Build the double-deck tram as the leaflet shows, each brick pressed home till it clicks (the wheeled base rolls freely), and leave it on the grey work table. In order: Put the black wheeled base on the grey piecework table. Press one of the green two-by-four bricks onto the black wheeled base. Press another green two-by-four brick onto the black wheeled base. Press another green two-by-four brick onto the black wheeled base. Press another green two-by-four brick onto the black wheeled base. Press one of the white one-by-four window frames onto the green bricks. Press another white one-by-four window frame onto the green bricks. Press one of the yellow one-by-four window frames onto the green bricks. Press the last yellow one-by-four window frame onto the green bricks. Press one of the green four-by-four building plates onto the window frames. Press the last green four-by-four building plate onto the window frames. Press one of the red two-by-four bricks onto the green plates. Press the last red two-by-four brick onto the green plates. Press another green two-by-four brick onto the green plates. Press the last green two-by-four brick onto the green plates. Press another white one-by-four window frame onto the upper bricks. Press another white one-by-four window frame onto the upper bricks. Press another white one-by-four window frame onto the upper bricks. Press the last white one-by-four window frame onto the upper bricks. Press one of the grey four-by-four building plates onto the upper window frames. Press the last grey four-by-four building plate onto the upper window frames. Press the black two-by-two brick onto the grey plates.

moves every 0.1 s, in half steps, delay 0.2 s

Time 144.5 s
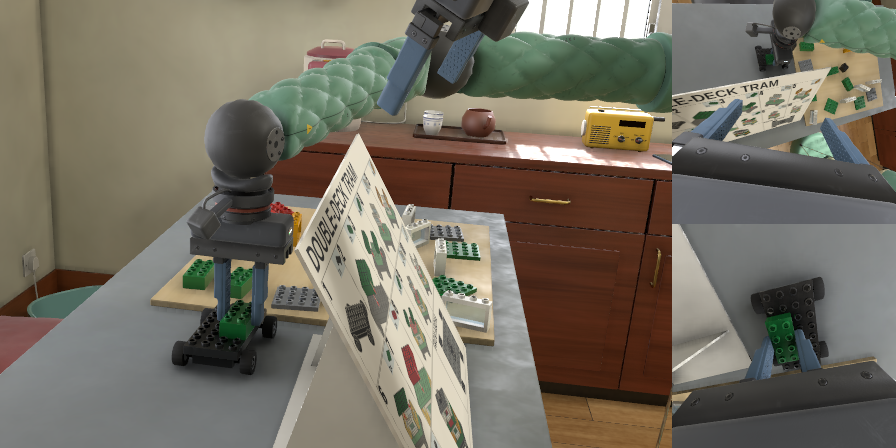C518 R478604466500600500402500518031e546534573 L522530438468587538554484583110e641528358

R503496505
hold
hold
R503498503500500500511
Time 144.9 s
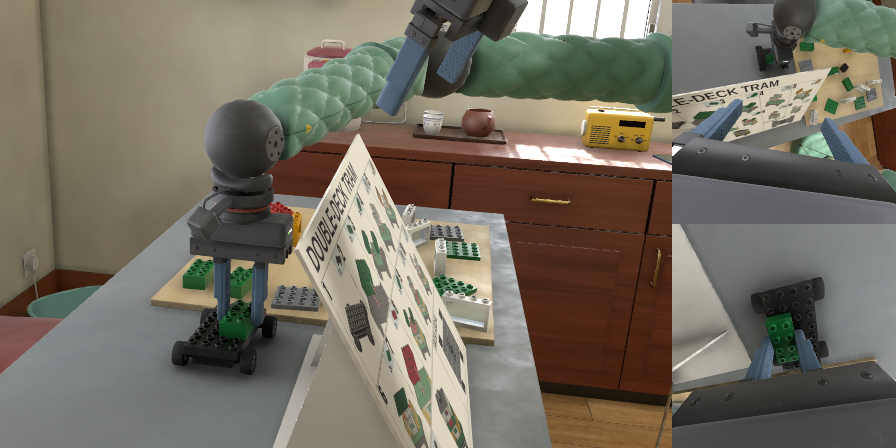C518 R478604466500600500402500518031e546534574 L522530438468587538554484583110e641528358

hold
hold
hold
hold
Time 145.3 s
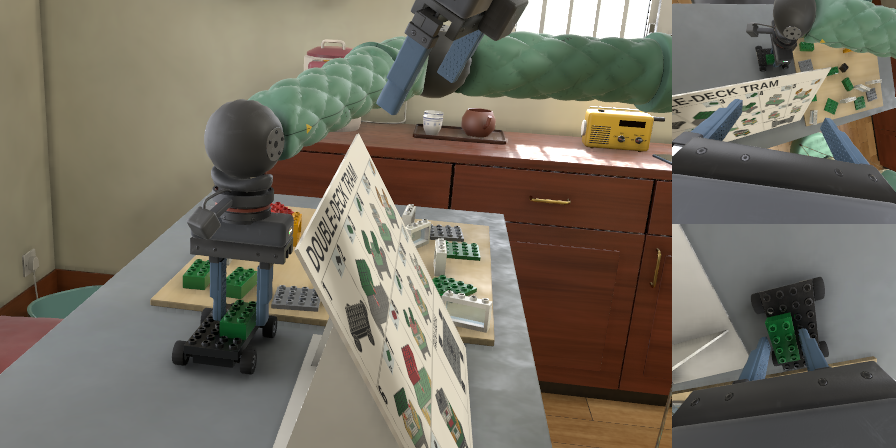C518 R478604466500600500402500518042e546534574 L522530438468587538554484583110e642528358

hold
R504472508
R505450522500498500536
R510442557500494500500
R517456596500490500500
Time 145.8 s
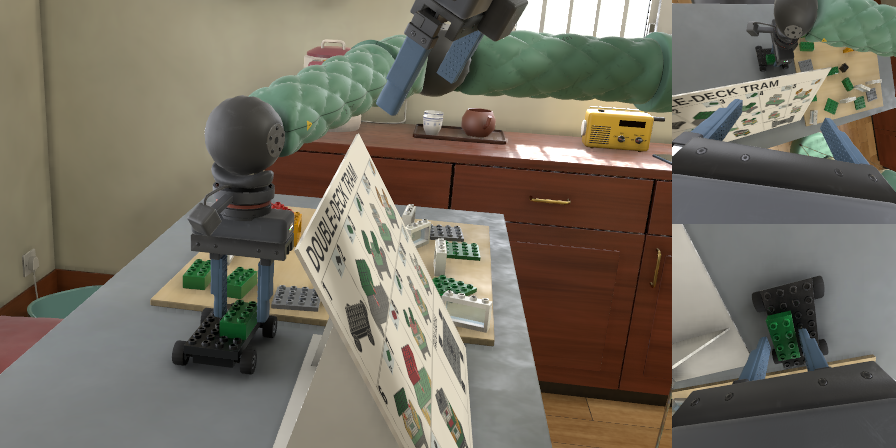C518 R478601467500600500402500517042e545533575 L522530438468587538554484583110e642528358

R521474623500486500500
R525488634500484500500
R531498632501484498500e500496617
R540498628501482498500
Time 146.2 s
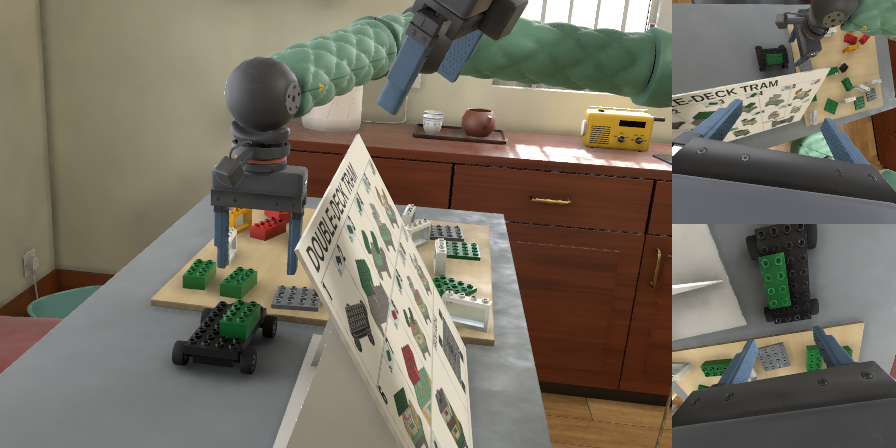C518 R482594486499600500400499509078e543527595 L522530438468587538554484583110e641528358

R550496622501482498500
R560498619501482498500
R573498617501482498500
R583500607498482499500
